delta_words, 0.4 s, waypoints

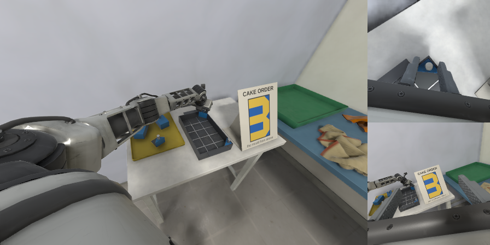R 428 90 -23, -5 7 100, 100 -2 5, 110. L 127 458 629, 28 82 49, 87 0 -49, 36. Head 34 42. Camera 523, 0 67 74, 100 0 0

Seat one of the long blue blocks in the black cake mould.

R right 0 L left 34 up 41 near 7 cw 3 E499500
